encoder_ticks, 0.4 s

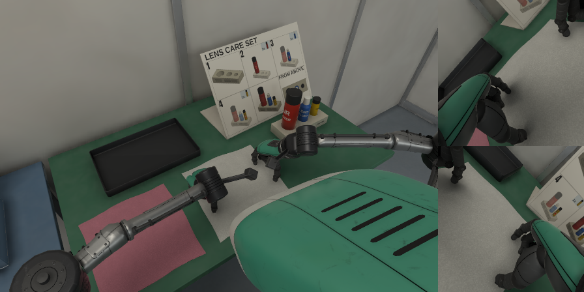R joints 123 77 -102 132 65 -66 55, 503 -217 14, 0 0 -100, 99 13 0, 49, tips 15 3 124, 15 90 125, 6 44 72, -10 40 64, -21 39 57. L joints 119 30 -98 116 61 -74 78, 515 -22 14, 1 0 -100, -97 25 0, 51, tips 14 -1 124, 15 -91 125, 6 -44 75, -10 -40 66, -21 -39 59. Torso joints 114. Base. Camera 84 191 707, 61 -35 -71, -53 -85 -3
3444,2919,884,3552,2782,1302,2671,49,15,3,124,15,90,125,6,44,72,-10,40,64,-21,39,57,3399,2390,938,3369,2742,1212,2932,51,14,-1,124,15,-91,125,6,-44,75,-10,-40,66,-21,-39,59,114,0,0,2048

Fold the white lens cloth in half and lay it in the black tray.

3442,2921,884,3551,2782,1308,2672,34,15,8,124,15,86,125,6,44,70,-10,40,62,-20,40,56,3398,2388,936,3370,2739,1210,2934,49,15,-3,124,15,-91,125,6,-44,74,-10,-40,66,-21,-39,59,113,0,0,2048
